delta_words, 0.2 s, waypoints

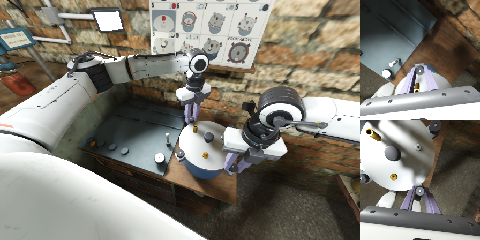R 179 401 167, 0 100 0, 98 0 -20, 30. L 53 402 393, 0 100 -1, 87 0 49, 28. Base. Head 25 46. Camera 568, 0 72 69, 100 0 0

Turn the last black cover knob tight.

R away 1 tipaway 1 cw 24 close 14 L left 2 down 1 away 2 tipaway 1 cw 26 close 12 B500500500
